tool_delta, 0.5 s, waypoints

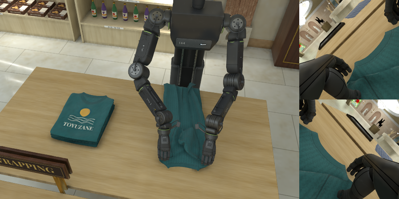R 101 1218 805, 0 100 -5, 3 -5 -100, 45, tips 13 11 104, 18 68 105, 3 68 105, -11 69 102, -23 70 92. L 295 1218 781, -1 100 -5, 24 5 97, 44, tips 13 -11 105, 17 -68 105, 3 -68 105, -11 -68 102, -23 -70 92. Base. Camera 2055, 1 71 70, 100 -1 0

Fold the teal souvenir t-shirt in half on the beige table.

R499500520506501500501t500500500i500500500m500500500r500500500l500500500 L501501522494500501499t500500500i500500500m500500500r500500500l500500500 B500500500
